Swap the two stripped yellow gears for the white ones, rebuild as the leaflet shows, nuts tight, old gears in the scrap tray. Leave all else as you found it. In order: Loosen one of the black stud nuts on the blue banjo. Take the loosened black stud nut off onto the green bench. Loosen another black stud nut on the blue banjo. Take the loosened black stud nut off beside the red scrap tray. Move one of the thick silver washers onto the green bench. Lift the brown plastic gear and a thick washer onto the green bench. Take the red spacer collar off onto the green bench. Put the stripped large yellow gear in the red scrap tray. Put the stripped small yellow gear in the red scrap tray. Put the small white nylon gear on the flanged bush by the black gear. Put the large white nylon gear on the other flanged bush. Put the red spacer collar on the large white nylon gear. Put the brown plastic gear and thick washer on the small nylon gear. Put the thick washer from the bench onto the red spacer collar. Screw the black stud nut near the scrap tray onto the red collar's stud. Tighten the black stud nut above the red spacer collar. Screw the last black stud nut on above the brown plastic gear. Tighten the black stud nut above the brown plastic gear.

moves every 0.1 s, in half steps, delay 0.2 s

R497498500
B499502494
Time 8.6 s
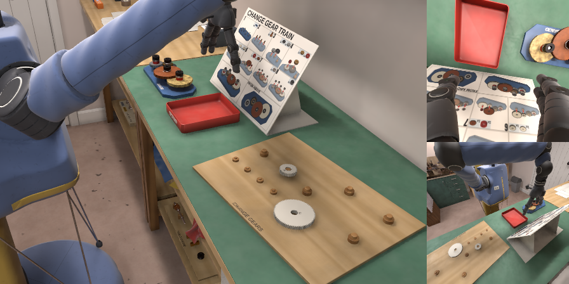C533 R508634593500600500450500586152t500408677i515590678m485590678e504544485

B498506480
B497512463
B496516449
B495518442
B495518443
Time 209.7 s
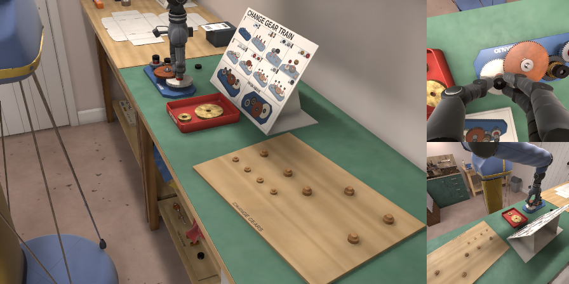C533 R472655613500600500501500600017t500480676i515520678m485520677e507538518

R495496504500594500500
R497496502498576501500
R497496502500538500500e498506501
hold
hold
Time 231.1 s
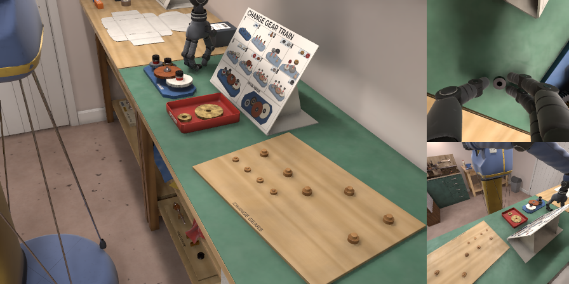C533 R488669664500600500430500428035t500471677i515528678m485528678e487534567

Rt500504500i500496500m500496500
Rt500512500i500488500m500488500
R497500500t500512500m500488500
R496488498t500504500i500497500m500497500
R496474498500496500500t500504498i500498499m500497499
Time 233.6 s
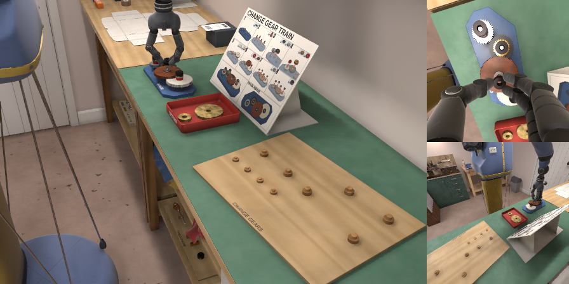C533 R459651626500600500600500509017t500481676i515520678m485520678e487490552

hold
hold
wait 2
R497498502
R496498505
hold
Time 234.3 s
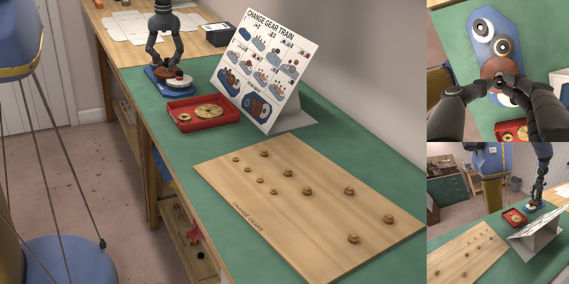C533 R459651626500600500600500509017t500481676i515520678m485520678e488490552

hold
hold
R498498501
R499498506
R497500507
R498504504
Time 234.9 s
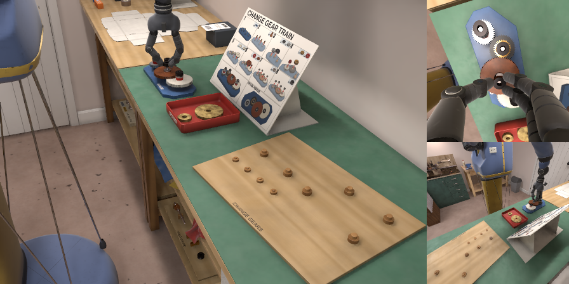C533 R459651627500600500600500509017t500481676i515520678m485520678e487491553

R498508501
R498510501
R497510500
R497496500
hold
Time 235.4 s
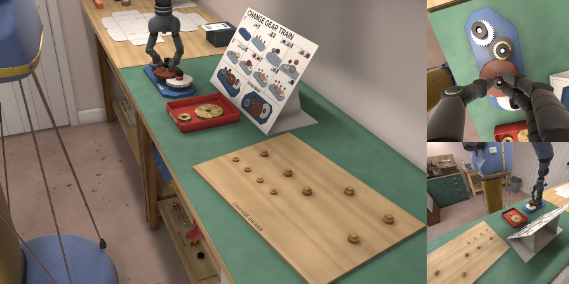C533 R459653628500600500600500509016t500481676i515519677m485519677e487492554

hold
hold
hold
hold
hold
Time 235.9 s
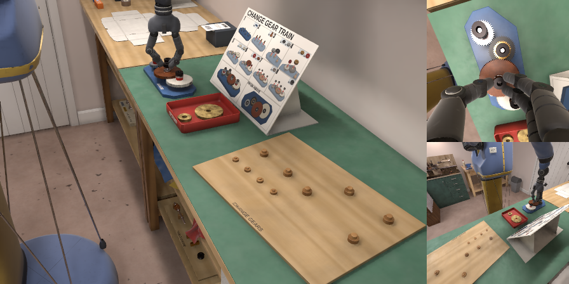C533 R459653628500600500600500509016t500481676i515519677m485519678e487492554

R498496501
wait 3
R499498498
R500498497
R500500497
R497504500
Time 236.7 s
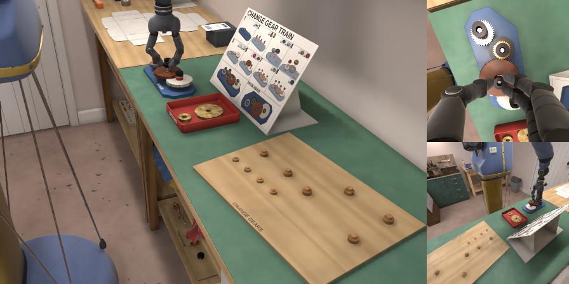C533 R460652627500600500600500509016t500481676i515519677m485519678e487492553

R497508500
R498510501
R498508501
R498498501
hold
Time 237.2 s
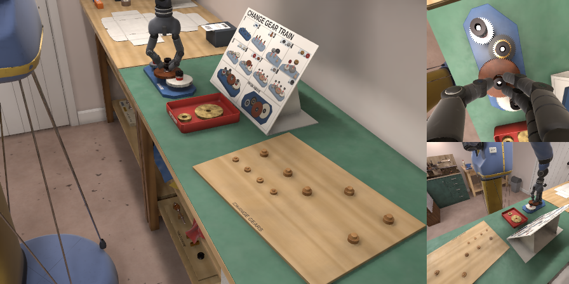C533 R460654627500600500600500509016t500480676i515519677m485519678e488493554

hold
R498498501
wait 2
R500500503498542501500
R501500504498584501500
R501500504500598500500
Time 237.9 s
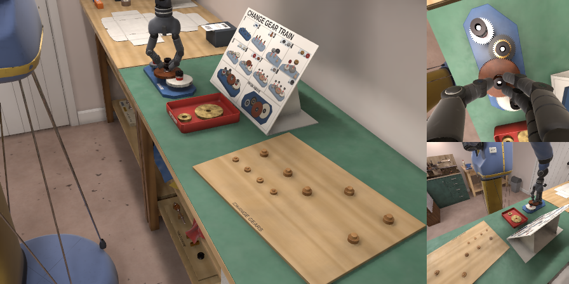C533 R460654627500600500600500496016t500480676i515519677m485519678e489495553

R501502504499600498500
R501502504497600500500e520544483
R504500505498600501500
R504500505500600500500
R504500502499600498500
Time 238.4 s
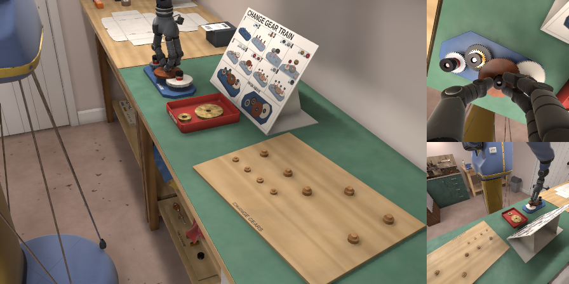C533 R460654628499600500555500416016t500480676i515519677m485519678e495507546

R504500502499600498500e514542485
R504500502497600500500
R506500501497600500500t500510497i500493498m500490497
R504500499499600498500e511542485
R504500499499600498500
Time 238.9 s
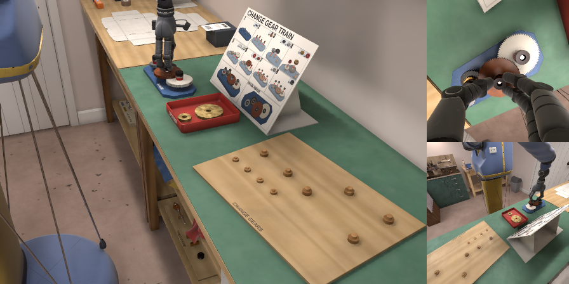C533 R461654628499600499464499407016t500481676i515519677m485520678e500519541

R503500498500600500500
R503500498500598500500e510538480
R502500496497596500500
R500500497497594500500
R500500497499596498500t500508497i500491497m500488495
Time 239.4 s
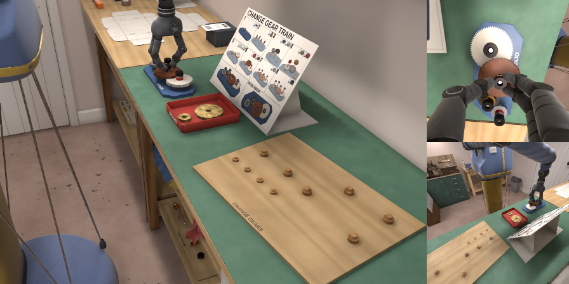C533 R461654627499600500403499474016t500482676i515520678m485520678e502529537

R499500498499596498500
R499500498500596500500e504528492
R499500498500596500500
R497500500498594501500
R497500500497596500500
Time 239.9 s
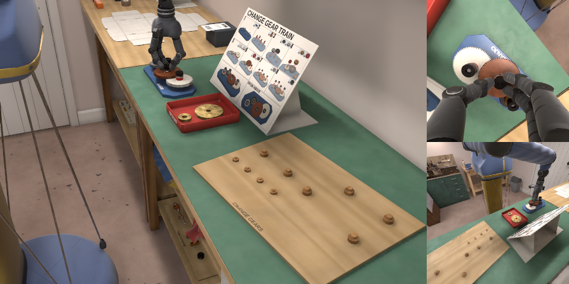C533 R461654626500600500421500561016t500481676i515520678m485520678e503538533

R497500500499596498500e499530496
R498500501500596500500
R497500502498594501500e500504497
R497500502498590501500e499482508
R497500502499586498500
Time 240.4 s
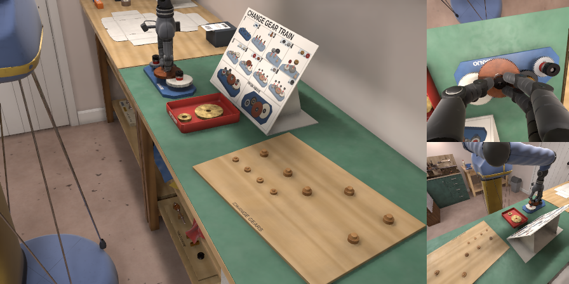C533 R460655626499600500499500600016t500481676i515519677m485519677e503544532

R497498502499588498500m500491497e501516494
R498500504500594500500
R498500504500584500500
R500498503500548500500
hold
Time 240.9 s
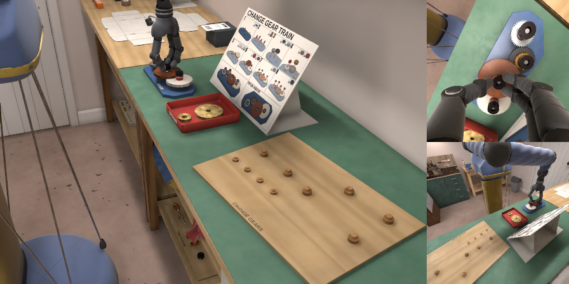C533 R460655626500600500573500568016t500480676i515518677m485518677e503547532

hold
R498498501
hold
Rt500511496i500494498
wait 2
Rt500506498i500497499m500496499e502490499
R498500501500494500500t500499500i500499500m500499500e500470507
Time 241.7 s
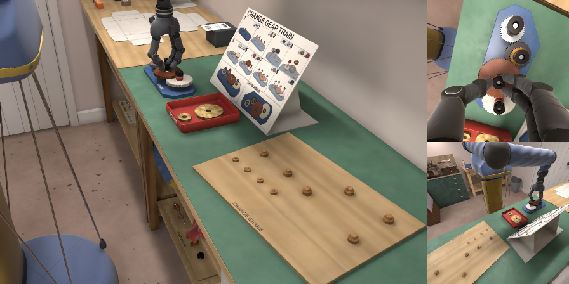C533 R460655626500600500577500564016t500479676i515518677m485518677e503548532

R498500501500466500500t500498500i500501500m500501500e500456510
R500500500500436500500t500497500i500503500m500503500
R500500500500420500500t500497500i500504500m500504500e499470508
R498498501502412499500t500495500i500506500m500506500
R498496501502408499500t500496500i500505500
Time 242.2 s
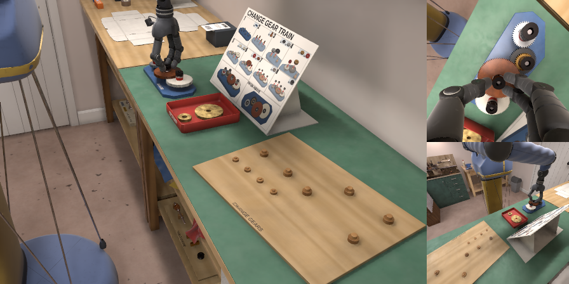C533 R460655626500600499544501590023t500476677i515522678m485521678e503538534

R498496501500404500500e499468508
R498498501500404500500
R500498503502406499500
R498498501502406499500m500501501e496464508
R498498501500406500500
